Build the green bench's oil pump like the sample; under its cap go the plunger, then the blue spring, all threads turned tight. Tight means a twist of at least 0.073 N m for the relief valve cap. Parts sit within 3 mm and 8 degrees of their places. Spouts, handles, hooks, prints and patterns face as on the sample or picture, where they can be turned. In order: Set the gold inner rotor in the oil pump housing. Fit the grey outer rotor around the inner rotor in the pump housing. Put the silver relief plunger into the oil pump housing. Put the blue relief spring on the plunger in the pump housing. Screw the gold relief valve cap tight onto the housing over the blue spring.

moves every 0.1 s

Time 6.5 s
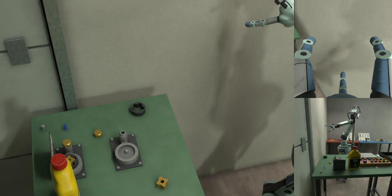C545 R595687546439538570567478571142t500418647i571541647m429541647e680646430

Rt500501500i499500500m501500500
Rt500512500i490494500m510494500
R499500500
R497502498500499499500t500511499i491495499m509495499
R495504496500497498500t500507499i491495499m509495499
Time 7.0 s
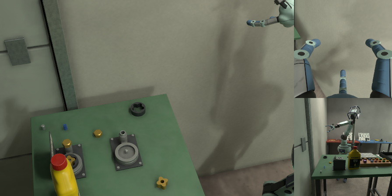C545 R594687546439538569567478571124t500430647i561535647m439535647e680646430

R491506494500495497500t500506500i490495500m510495500
R486508491499493496500t500505500i490494500m510494500
R480512486499490495500t500506500i489494500m511494500
R476516481500487493500t500507500i490494500m510494500
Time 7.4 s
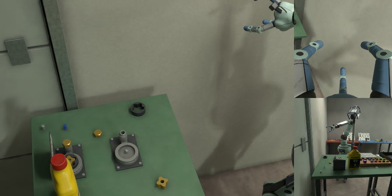C545 R588691541434542562557474578102t500437647i549529647m451529647e682645435

R472519475500483491500t500508500i490494500m510494500
R468522469500480489500t500508500i490494500m510494500
R467525462500478488500t500508500i490494500m510494500
R468526457501477488500t500509500i490494500m510494500
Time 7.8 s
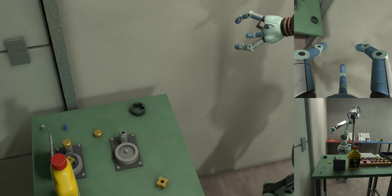C545 R575701527427553543529466590077t500447646i538522647m463522647e685641446

R471526452501475488500t500510500i496497500m504497500
R474527449502474488500t500512500i496497500m504497500
R478527447503474488500t500512500i497498500m503498500
R482526446503474489500t500503500i493496499m507496499
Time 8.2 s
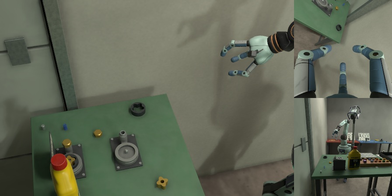C545 R564714504426565518487461591059t500460647i532518647m468518647e683638459

R486526444504473489500t500513497i480489493m520489493
R491525443505473489500t500506499i494497498m506497498
R496524444505473490500t500515496i488493495m512493495
R500524444505473491500t500497502i511506504m489506504
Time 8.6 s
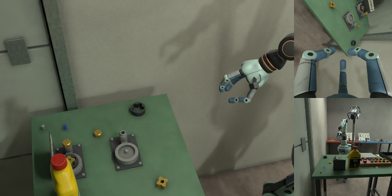C545 R561726479435576496447459574034t500471645i520511643m480511643e677636470

R504524444506472491500t500495502
R508522445507472492500
R512521447507472492500i505503501m495503501
R516521449507472493500
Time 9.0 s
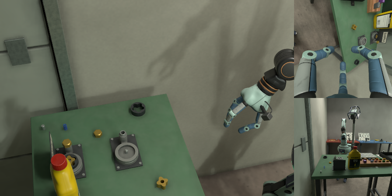C545 R565736455450585481418461541051t500466647i529517647m471517647e669635477

R518520452508472494500
R522520453509472494500
R524519455508472495500
R526518457508472496500
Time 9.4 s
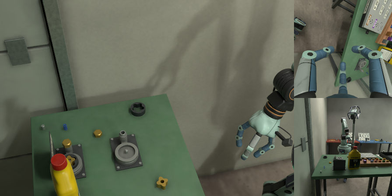C545 R575745435466591476406465498053t500466647i530517647m470517647e659634479

R528517461509472496500
R529516463509472497500
R528515467508473498500
R528514471508474499500
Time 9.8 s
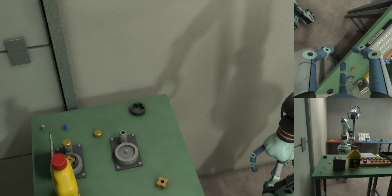C545 R588753419479595478415471456053t500466647i530517647m470517647e651635476

R526512476507477499500
R523510480506480500500
R519508484505483500500
R515506488504487500500
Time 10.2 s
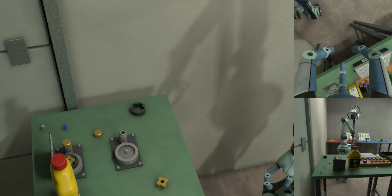C545 R598757410485597483434477429053t500466647i530517647m470517647e646635471

R511504492503491500500
R508503495502494500500
R504502497501496500500
R502501499
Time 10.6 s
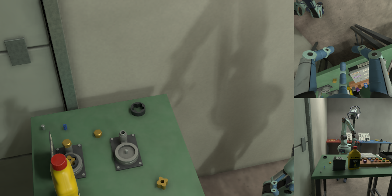C545 R602759407486598485442479421053t500466647i530517647m470517647e645635469

hold
hold
hold
B504500500
B514499500
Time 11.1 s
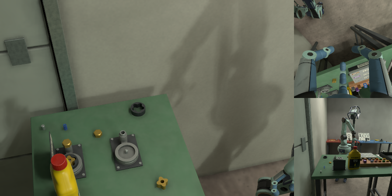C545 R602759407486598485442479421053t500466647i530517647m470517647e644635469

B527498500
R496500501 B539498500
B549498500
B557497500
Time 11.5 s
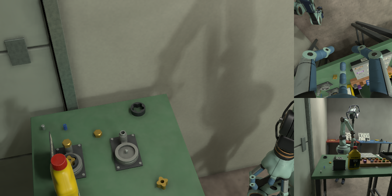C545 R584759413486598485442479421053t500466647i530517647m470517647e629635474

B561497500
B561497501
B558497501
B553497500
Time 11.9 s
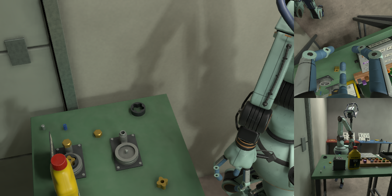C545 R558759421486598484442479421053t500466647i530517647m470517647e604635482

B545497500
B534498500
B523499500
hold
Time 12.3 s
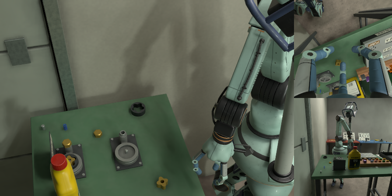C545 R545759426486598484442479421053t500466647i530517647m470517647e588635487

B501500500
B500500500
B502500500
B504500500
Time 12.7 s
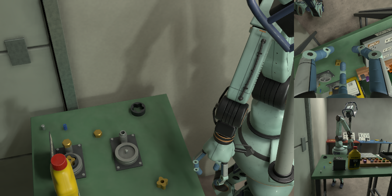C545 R545759425486598485442479421053t500466647i530517647m470517647e588635488

B505500500
B505500500
R501500500 B506499500
B507499500
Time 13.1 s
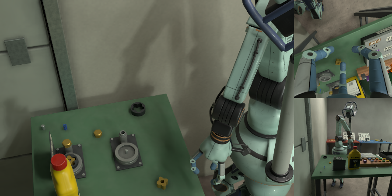C545 R543759426486598485442479421053t500466647i530517647m470517647e586635488

B507500500
B508500500
B508500500
B509499500
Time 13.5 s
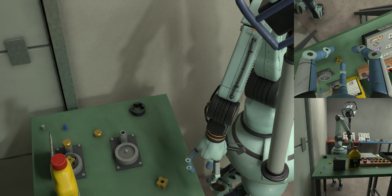C545 R540759427486598485442479421053t500466647i530517647m470517647e582635489

B509499500
B510499500
B510500500
B510500500
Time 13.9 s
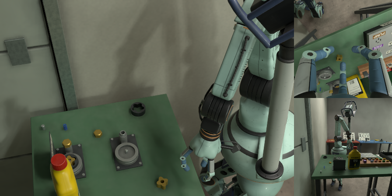C545 R535759429486598484442479421053t500466647i530517647m470517647e578635491

B511500500
B511499500
B511499500
B510499500
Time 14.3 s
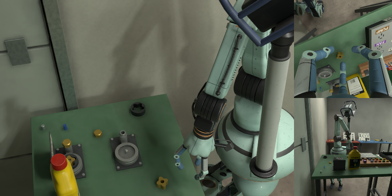C545 R531759430486598484442479421053t500466647i530517647m470517647e574635492

B510500500
B510500500
B510499500
B509499500
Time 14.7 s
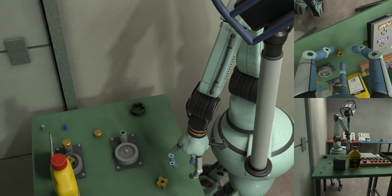C545 R527759431486598485442479421053t500466647i530517647m470517647e569635493

B509500500
B509500500
B508500500
B507499500
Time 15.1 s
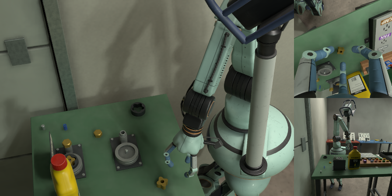C545 R523759432486598485442479421053t500466647i530517647m470517647e566635494

B506499500
B505500500
B505500500
B504500500
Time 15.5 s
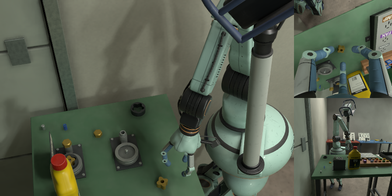C545 R521759433486598485442479421053t500466647i530517647m470517647e563635495

B503500500
hold
B501500500
hold
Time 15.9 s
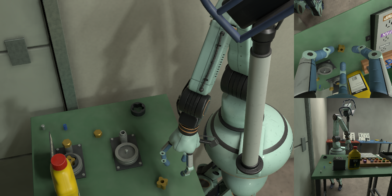C545 R520759433486598485442479421053t500466647i530517647m470517647e563635495

hold
hold
hold
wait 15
R496502500
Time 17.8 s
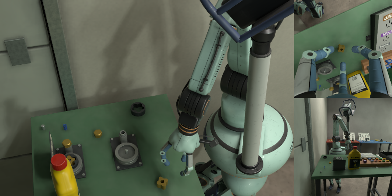C545 R520759433486598484442479421053t500466647i530517647m470517647e563635495

R491504499501500499500
R485508498503501497500
R488507498
hold
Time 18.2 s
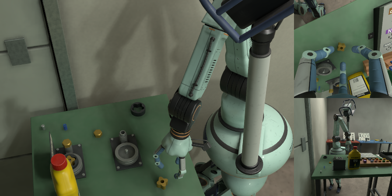C545 R515762433489599487441483421053t500466647i530517647m470517647e558636491

R500500500
hold
hold
hold
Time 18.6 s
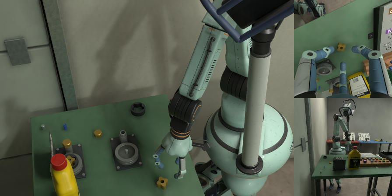C545 R515762433489599487441483421053t500466647i530517647m470517647e558636491

hold
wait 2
R500499501
R501495501
R502491502
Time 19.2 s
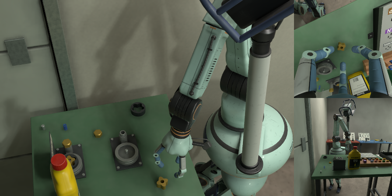C545 R516760433488599487441483421053t500466647i530517647m470517647e559636491

R502487502
R502486502
R501493501
R499502500
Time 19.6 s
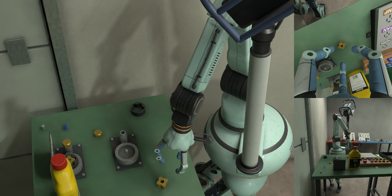C545 R516756434488598487441483421053t500466647i530517647m470517647e562635495

R499504499
hold
hold
hold
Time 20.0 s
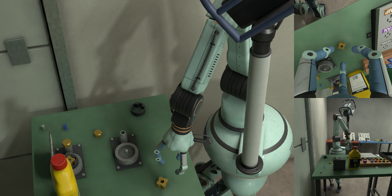C545 R516757434488599487441483421053t500466647i530517647m470517647e561636494

R499503500
R498506499
R498508498
R498509498
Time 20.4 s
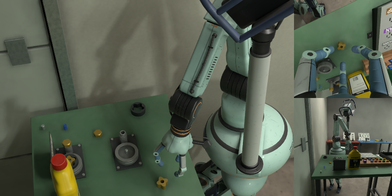C545 R516760433489599487441483421053t500466647i530517647m470517647e560636492

R499507499
R499504500500501500500
hold
hold
Rt500505500i495498500m505498500
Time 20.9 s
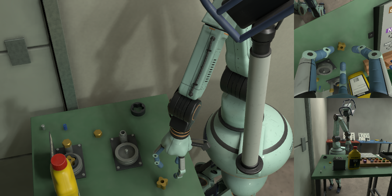C545 R515761433488599487440483422053t500466647i530517647m470517647e558636491

hold
Rt500505500i495498500m505497500
Rt500505500i495497500m504497500
Rt500505500i496497500m504497500
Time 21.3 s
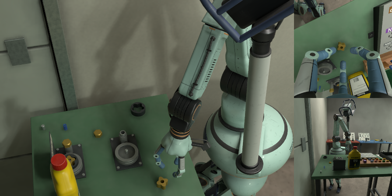C545 R515761433488599487440483422041t500472647i525515647m475514647e558636491

Rt500505500i496497500m505497500
Rt500505500i495497500m505497500
Rt500505500i495497500m505497500
Rt500505500i495497500m505497500
